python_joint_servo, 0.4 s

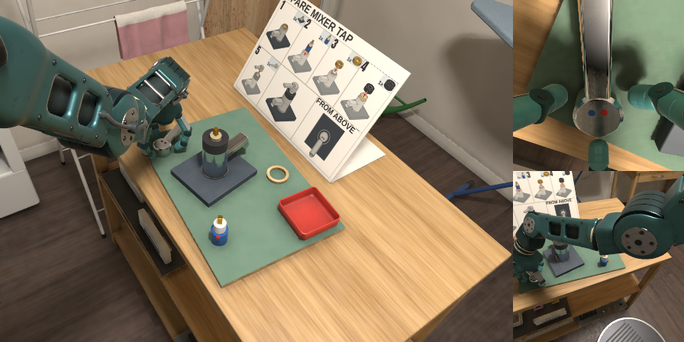R joints -25 31 44 35 -49 120, 517 258 39, 0 0 -100, -38 -93 0, 56, tips 0 -37 152, 31 18 152, -31 18 152. Torso joints 830. Base. Camera 24 -325 778, 57 37 -73, 62 -78 9
arm.servo_j([-0.438, 0.548, 0.761, 0.619, -0.853, 2.086])
arm.gripper.move(0.056)
arm.move_thumb(0.000, -0.037, 0.152)
arm.move_index(0.031, 0.018, 0.152)
arm.move_middle(-0.031, 0.018, 0.152)
torso.move(0.830)
base.move(0.000, 0.000, 0.000)

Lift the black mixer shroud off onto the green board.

arm.servo_j([-0.398, 0.465, 1.216, 0.513, -1.192, 2.281])
arm.gripper.move(0.076)
arm.move_thumb(0.000, -0.047, 0.152)
arm.move_index(0.040, 0.023, 0.152)
arm.move_middle(-0.041, 0.023, 0.152)
